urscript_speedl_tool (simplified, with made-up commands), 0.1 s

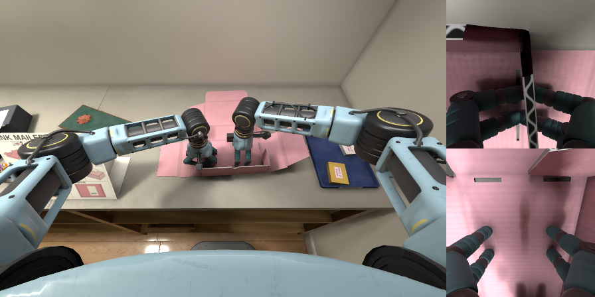R 65 589 348, 0 100 0, 5 0 -100, 71, tips 19 -45 130, 19 42 130, -19 46 130, -19 -47 130. L -79 610 322, 0 100 -2, -100 0 -5, 0, tips 19 11 106, 19 -2 105, -19 -6 108, -19 5 109. Base. Head 0 58. Camera 605, 0 85 53, 100 0 0

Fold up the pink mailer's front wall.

right: speedl(in_tool([0.000, 0.000, 0.000, 0.00, 0.00, 0.00]), a=5)
right: rq_move(246)
right: set_thumb([0.001, 0.068, -0.029])
right: set_index([0.000, -0.087, -0.051])
right: set_middle([0.000, -0.096, -0.042])
right: set_ring([0.000, 0.100, -0.046])
left: speedl(in_tool([0.005, -0.001, -0.002, 0.00, 0.00, 0.00]), a=5)
left: rq_move(252)
left: set_thumb([0.000, 0.024, 0.005])
left: set_index([0.000, -0.023, 0.005])
left: set_middle([0.000, -0.030, -0.002])
left: set_ring([0.000, 0.022, -0.009])
set_base([0.000, 0.000, 0.00])
set_head([0.00, 0.00])
